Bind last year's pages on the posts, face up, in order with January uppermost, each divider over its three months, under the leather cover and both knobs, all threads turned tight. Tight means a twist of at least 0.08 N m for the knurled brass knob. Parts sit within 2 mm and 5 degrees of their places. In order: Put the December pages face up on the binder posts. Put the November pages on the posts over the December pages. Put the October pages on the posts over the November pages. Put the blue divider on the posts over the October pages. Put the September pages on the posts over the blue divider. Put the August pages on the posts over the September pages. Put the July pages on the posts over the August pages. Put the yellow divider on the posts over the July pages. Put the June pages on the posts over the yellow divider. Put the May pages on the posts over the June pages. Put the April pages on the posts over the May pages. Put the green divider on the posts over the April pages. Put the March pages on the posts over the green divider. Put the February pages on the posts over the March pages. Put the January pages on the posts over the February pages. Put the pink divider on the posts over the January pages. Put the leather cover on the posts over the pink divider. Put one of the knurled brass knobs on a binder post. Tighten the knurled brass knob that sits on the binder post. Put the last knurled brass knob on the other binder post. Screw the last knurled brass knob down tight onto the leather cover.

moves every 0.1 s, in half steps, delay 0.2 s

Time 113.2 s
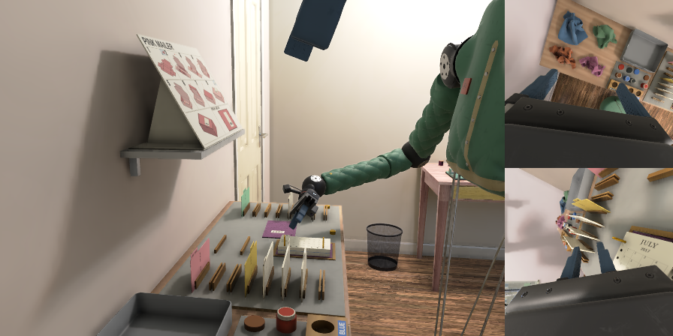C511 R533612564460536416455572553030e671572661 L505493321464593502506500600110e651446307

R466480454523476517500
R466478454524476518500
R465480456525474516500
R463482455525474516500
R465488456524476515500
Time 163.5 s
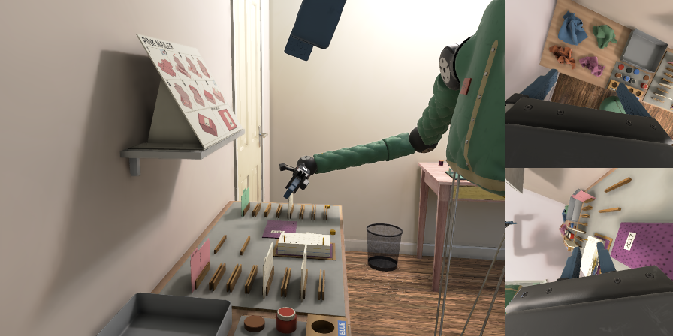C511 R533603627456533416459576551030e682558670 L505493321464593502506500600110e651446307

R461502563524474518500
R462504561524476518500
R461504563525476516500
R461502563525476516500
R462502564525476516500
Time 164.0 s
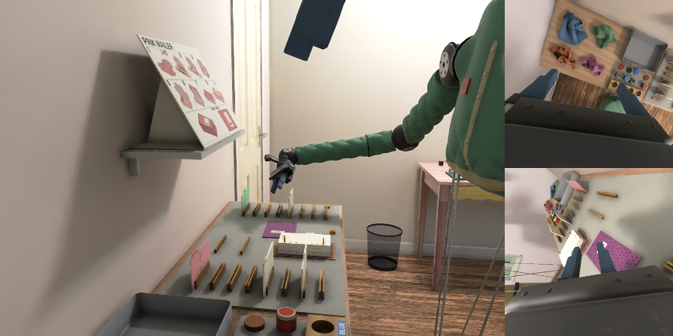C511 R523603643470546417437556554030e665557673 L505493321464593502506500600110e651446307

R461502566525474516500
R460504565525474516500
R458504564525476516500
R461504563525476516500
R462502564525476516500
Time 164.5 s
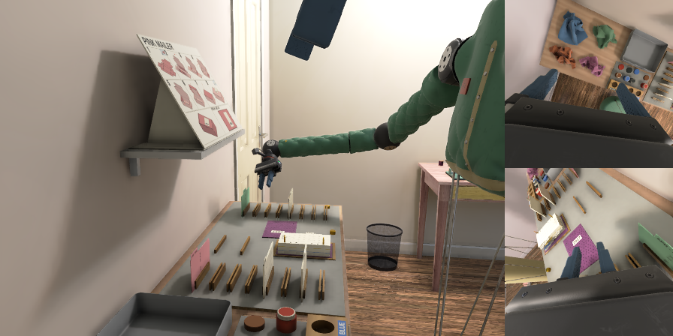C511 R512605660481561423419534547030e646555673 L505493321464593502506500600110e651446307

R460502565525476516500
R459502566525474516500
R460504565525476516500
R462508561524476515500
R465516554522480514500
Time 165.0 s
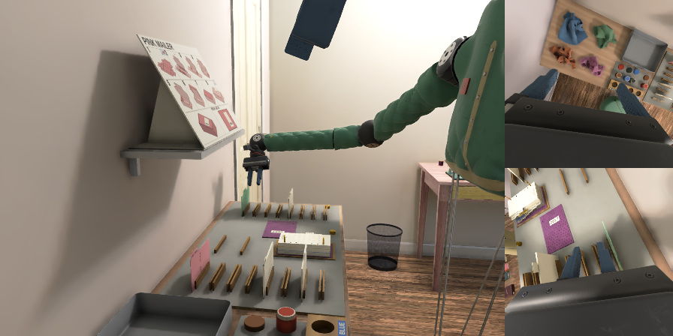C511 R501606677487574434406513532030e629552671 L505493321464593502506500600110e651446307

R477534538515486510500
R488548521510492506500
R496556507
R501550503
R503538502
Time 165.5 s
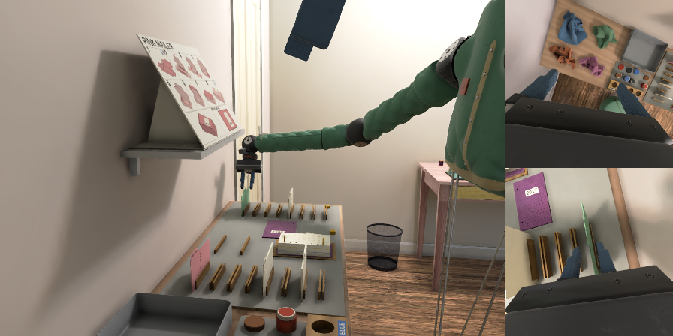C511 R494615687489582443402500520030e616550668 L505493321464593502506500600110e652446307

R502520501
R502506501
R503500499
hold
hold
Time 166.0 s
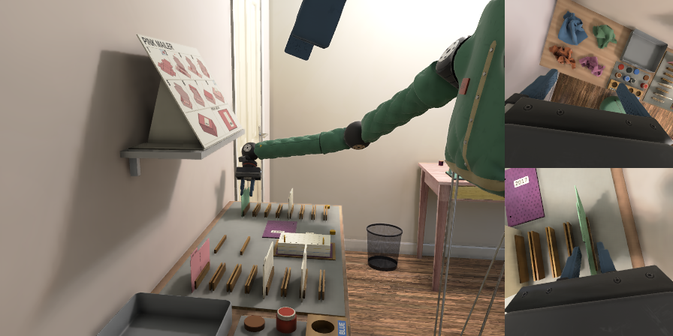C511 R494622688489582444402500520030e613552665 L505493321464593502506500600110e652446307

R502496501499500502470
hold
R503498499500500500500
hold
hold
hold
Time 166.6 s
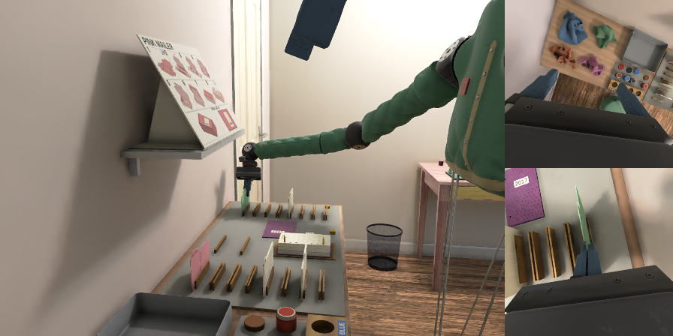C511 R494622688488582444402500520001e613552666 L505493321464593502506500600110e652446307

R502490501
R503478499
R504460497498502499500
R506450490497504498500e503496504
R508452473491508495500
R512462454485514490500
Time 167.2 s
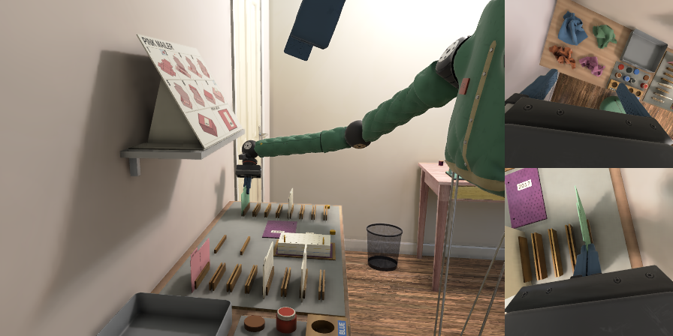C511 R494618688488582444402500521000e615551667 L505493321464593502506500600110e652446307

R512472441478522486500
R514480433475524484500
R515482428473526483500
R512482429475526484500
R514482430475526484500
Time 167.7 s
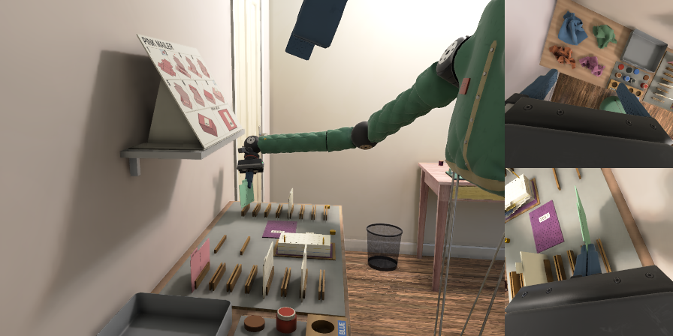C511 R496610675487574434407513534000e622554668 L505493321464593502506500600110e652446307

R516482426473526483500
R517484427473526483500e534534489
R522488428475526484500e541536488
R534494427474526485500e553532491
R543498426474526485500
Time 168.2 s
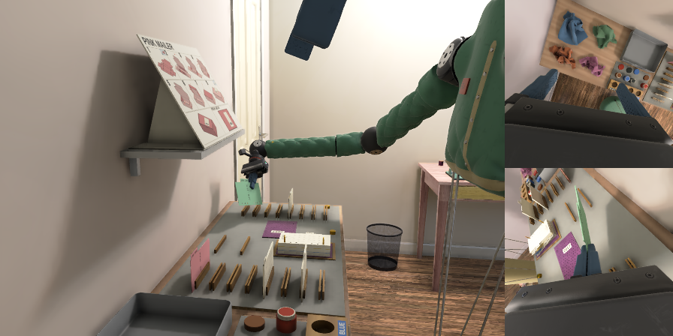C511 R499605656480560423421536549000e633560668 L505493321464593502506500600110e651446307

R552504423473526483500
R558504420473526483500
R557504422473526483500
R557506422473526483500
R556506424474526485500
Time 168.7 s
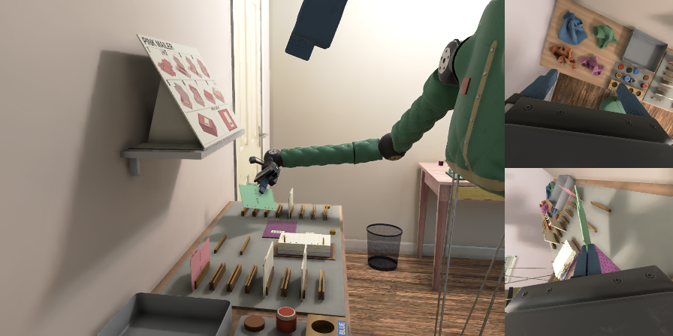C511 R510606636468546417440558555000e652566667 L505493321464593502506500600110e651446307

R557508422474526485500
R555506425475526484500
R557506426473526483500e574524474
R557506426473526483500e574524470
R557508426475524484500
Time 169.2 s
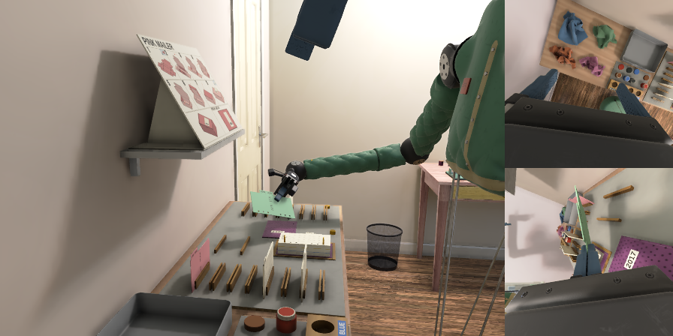C511 R524608615454532417463578551000e674570663 L505493321464593502506500600110e651446307

R555506425475524484500
R557508426475526484500
R555506430474526485500
R555508430474526485500
R549514436478522486500
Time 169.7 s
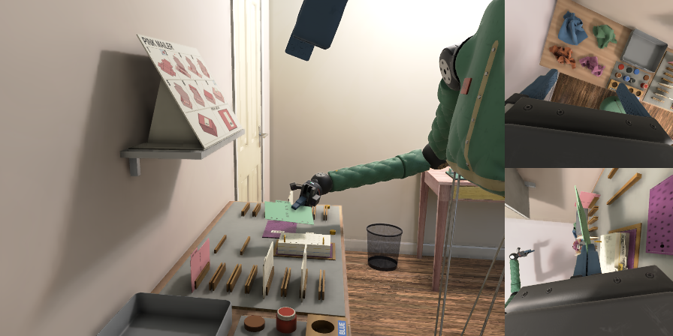C511 R538610595439522424487592537000e693574656 L505493321464593502506500600110e651446307

R542520445482518488500
R528524465486512492500
R516524484493506496500
R507518495498502499500
hold
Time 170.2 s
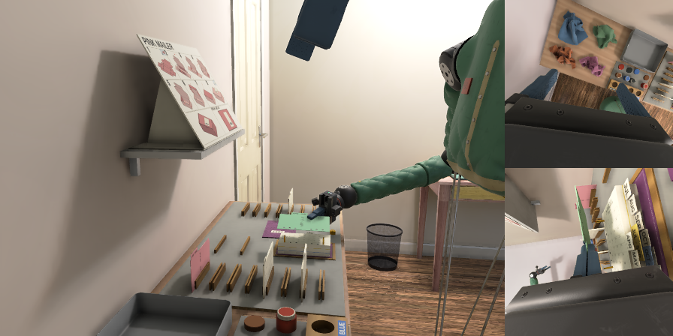C511 R548614580428516433503598520000e707578646 L505493321464593502506500600110e650446307

R502502501
hold
hold
hold
R501502503
R501506503
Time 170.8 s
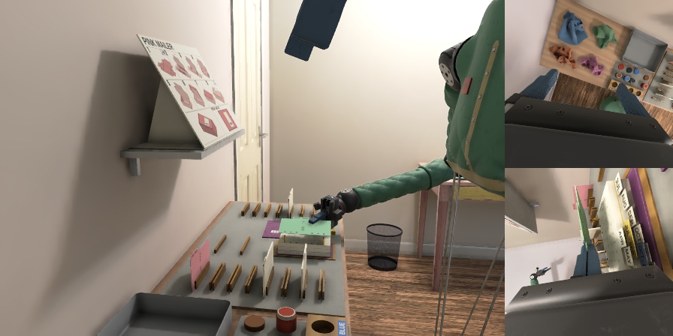C511 R549617579427516433503598519000e708579644 L505493321464593502506500600110e650446307

R501510503497500501500
R501514503
R502518501
R502518501
R503520502
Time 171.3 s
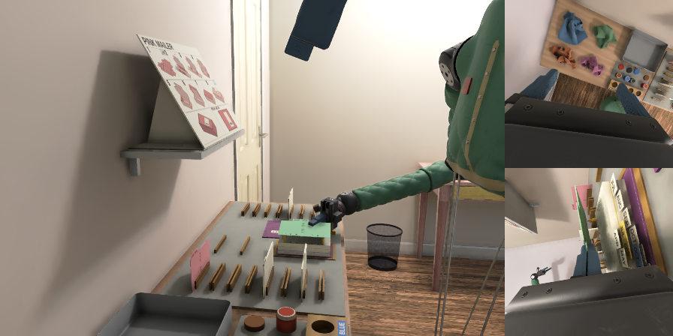C511 R549619579427515433503598518000e708581642 L505493321464593502506500600110e650446307

R503516504
hold
hold
hold
R503500504500500500513
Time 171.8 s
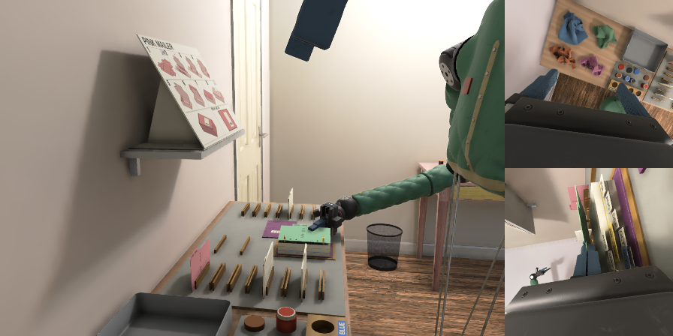C511 R549623579427514433503598518000e708584639 L505493321464593502506500600110e650446307

hold
hold
hold
hold
hold
R504496505
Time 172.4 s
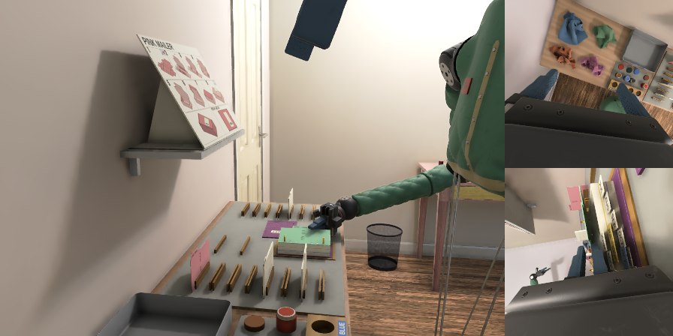C511 R549624579427515433503598518013e709584639 L505493321464593502506500600110e650446307

R507496513
R512498527
R518498542
R522498551
R523496554
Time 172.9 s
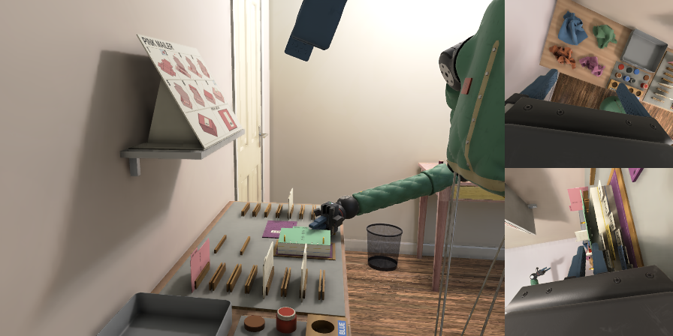C511 R550623583427515433503598518013e710583639 L505493321464593502506500600110e650446307

R519492547
R513490535
R509492521
hold
hold
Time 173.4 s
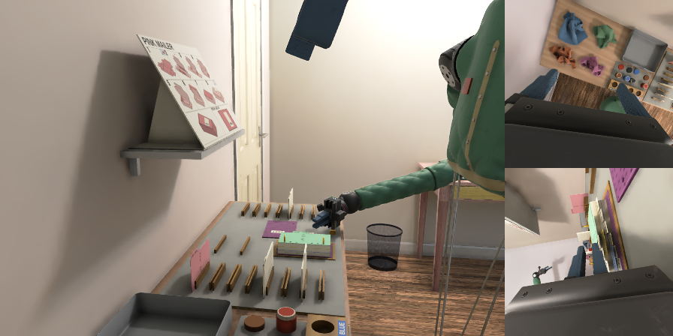C511 R555622594427515433503598518013e715579640 L505493321464593502506500600110e650446307

hold
R501494494503496502517
R499490486509492505500
R495484472513488510500e478500515
R493480459518482512500e468500521
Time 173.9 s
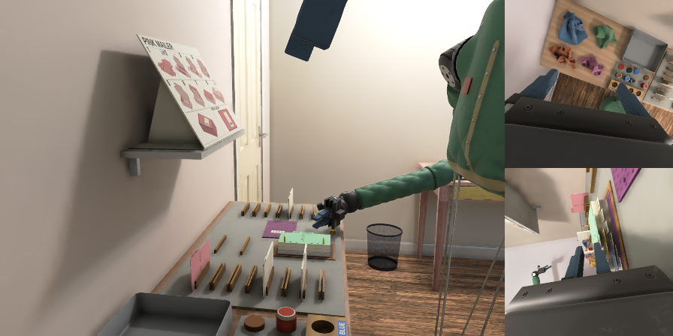C511 R555621593428515432502598520029e715578641 L505493321464593502506500600110e650446307

R491474450522476514500e457492531
R491472447524476515500e449486538
R490472444523474517500
R491474447523474517500
R492472448524474515500
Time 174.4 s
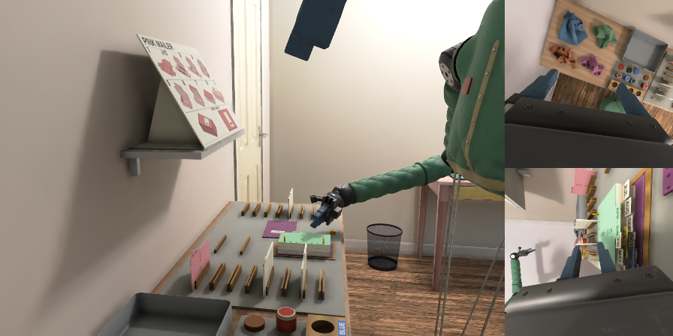C511 R552616581439521423486592536030e707576647 L505493321464593502506500600110e650446307

R492472448525476516500
R491476447525476516500
R491480447525474516500
R491484447525474516500
R491490450523474517500
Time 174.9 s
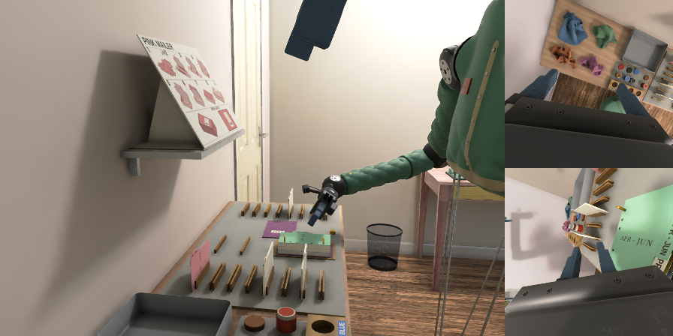C511 R549610567454531417464579550030e692572657 L505493321464593502506500600110e650446307

R490494449523474517500
R490494449524474515500
R490494449525474516500
R490496449525474516500
R491496450525476516500
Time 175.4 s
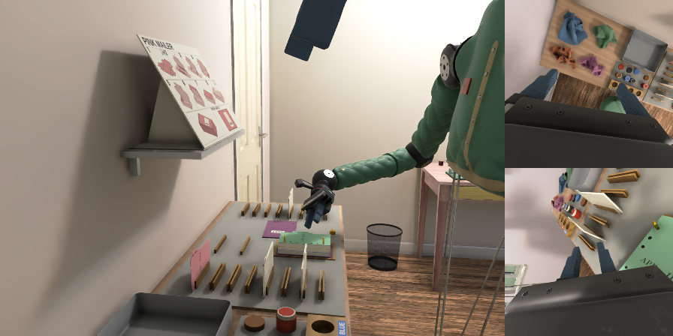C511 R545608553468544416441560554030e674573661 L505493321464593502506500600110e651446307

R490496451524476518500
R490496451523476517500
R490496451524476515500
R489494450525474516500
R488494452525474516500
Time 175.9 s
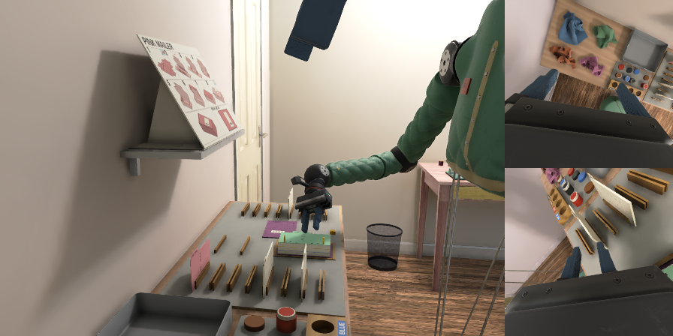C511 R542608539478558421422538550030e657577658 L505493321464593502506500600110e651446307

R488496452524474515500
R488496452524476515500
R488496452525476516500
R488496452524476518500
R489500457521476516500
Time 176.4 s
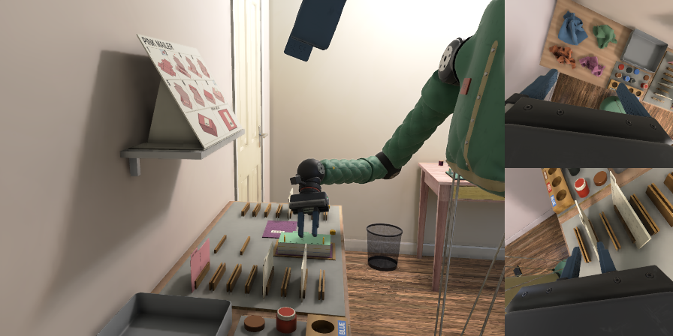C511 R538608526486572432408516537030e638582651 L505493321464593502506500600110e651446307

R491510463518480512500
R493528476514486508500
R497546485509492505500e487520470
R503554495
R503552499501498503500
